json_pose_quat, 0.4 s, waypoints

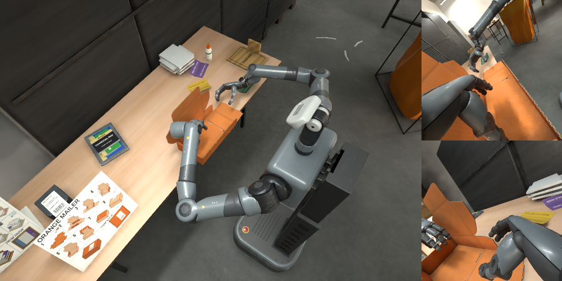R 566 -244 988, -14 90 -41, 99 16 2, 60, tips 17 9 123, 27 85 124, 6 85 124, -16 85 121. L 537 36 1010, 0 -1 -100, -10 99 -1, 96, tips 17 13 122, 29 -106 123, 6 -107 124, -18 -107 121. Base. Camera 9 598 2237, 32 -40 -86, -82 -57 -4
{"right": {"position": [0.566, -0.244, 0.988], "rotation": [0.410, -0.541, -0.641, -0.358], "gripper": 0.060, "thumb": [0.017, 0.009, 0.123], "index": [0.027, 0.085, 0.124], "middle": [0.006, 0.085, 0.124], "ring": [-0.016, 0.085, 0.121]}, "left": {"position": [0.537, 0.036, 1.010], "rotation": [0.002, -0.051, 0.999, -0.007], "gripper": 0.096, "thumb": [0.017, 0.013, 0.122], "index": [0.029, -0.106, 0.123], "middle": [0.006, -0.107, 0.124], "ring": [-0.018, -0.107, 0.121]}, "base": [0.000, 0.000, 0.000]}

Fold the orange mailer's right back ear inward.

{"right": {"position": [0.591, -0.238, 0.963], "rotation": [0.446, -0.587, -0.558, -0.381], "gripper": 0.061, "thumb": [0.017, 0.008, 0.123], "middle": [0.006, 0.086, 0.124], "ring": [-0.016, 0.086, 0.121]}, "left": {"position": [0.538, 0.032, 0.946], "rotation": [0.003, -0.045, 0.999, -0.013], "index": [0.029, -0.106, 0.124]}}
